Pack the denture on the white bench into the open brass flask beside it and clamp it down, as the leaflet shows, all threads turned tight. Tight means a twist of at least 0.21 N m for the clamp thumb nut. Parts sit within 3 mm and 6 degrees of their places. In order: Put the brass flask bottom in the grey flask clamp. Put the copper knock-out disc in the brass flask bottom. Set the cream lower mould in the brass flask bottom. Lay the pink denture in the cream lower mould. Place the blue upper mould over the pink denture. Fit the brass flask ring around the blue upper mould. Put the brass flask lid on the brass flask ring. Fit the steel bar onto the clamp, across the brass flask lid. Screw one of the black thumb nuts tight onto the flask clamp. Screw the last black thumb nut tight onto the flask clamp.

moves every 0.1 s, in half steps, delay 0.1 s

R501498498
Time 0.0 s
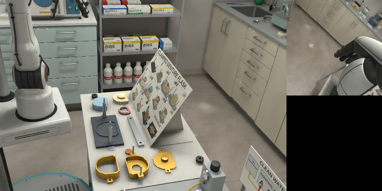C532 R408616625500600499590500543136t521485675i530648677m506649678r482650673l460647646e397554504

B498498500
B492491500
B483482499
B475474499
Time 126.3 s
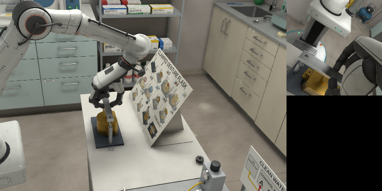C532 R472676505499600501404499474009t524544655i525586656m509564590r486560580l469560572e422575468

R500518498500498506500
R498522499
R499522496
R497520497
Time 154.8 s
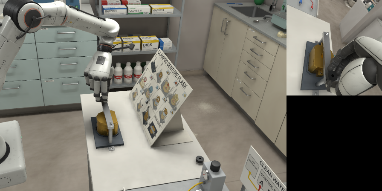C532 R466676527500600499464499407022t521546676i534589678m509588677r486561580l469560572e412578485

R501496498502600501500t503515496i498489497m500493497
R501496498502596501500t503516496i498488497
R501496496502588501500
R501496496502582501500
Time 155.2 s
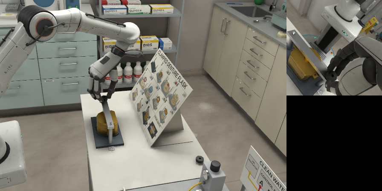C532 R467676527500600499411499454021t522546676i534589678m509588677r486561580l469560572e421582481

R501496496504566501500t502514496
R501496496504548501500t502513497i498490497m500494498
R499496496504526501500t503512497
Rt503511497i498491497m500495498
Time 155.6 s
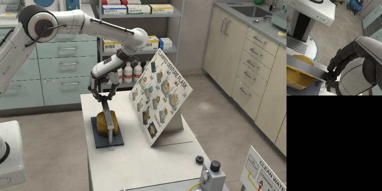C532 R467676526499600499401499490022t521545676i534589678m509588677r486561580l469560572e422579476

Rt503510497
Rt503508498i498492498m500496499
R500498498500500500500t502507498i499494498m500497499
Rt501502500i500498500m500499500
R500498498500498500500t500499500i500501500m500501500
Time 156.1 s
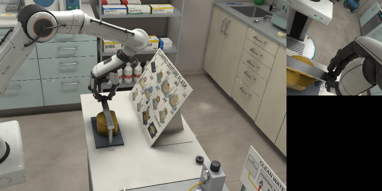C532 R467676526499600500401499490023t521545676i534589678m509588678r486561580l469560572e422579475

Rt500499500
R499498496500496500500t500498500i500502500m500502500
R500498498500482500500t500498500i500502500m500502500
R500498498502464500500t500496500i500504500m500505500r500499502l500499502
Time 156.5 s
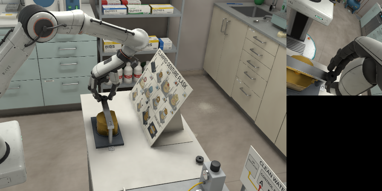C532 R467676526499600500401499486027t521543676i534591679m509590678r486561580l469560572e422580476

R500498500500442500500m500505499r500500505l500500504
R498498499498426500500t500497500m500503500r500499506l500498505
R496500501498414500500i499500499r500499504l501497508
R496500501498404500500r500496506
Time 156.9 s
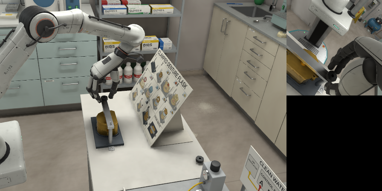C532 R467675527499600501418499443035t521539676i534595679m509595678r486560585l468558577e419581482

R496498501498400499500r500498506l501500504
R496498499498398499500r500498505l501500503
R495498497498398499500r500500503
R498498499500396498500r500500502
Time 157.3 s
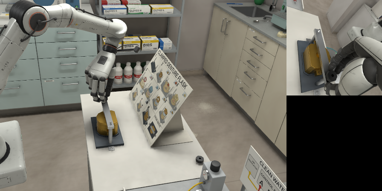C532 R466676527498600500480499402035t521539676i533594678m509595678r486557592l469556583e407575483

R498496499500398498500r500500502
R495496497500396500500l500499501
R495496497500398500500
R495496497500402498500
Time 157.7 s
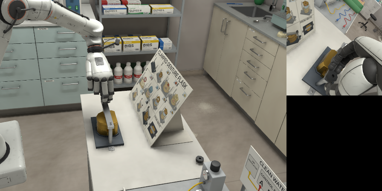C532 R466676527498600499555500416035t521539676i533594678m509595678r486557594l469555585e394564472

R497496495501406498500
R497498495502406500500
R497498495502410500500
R497498495502414500500
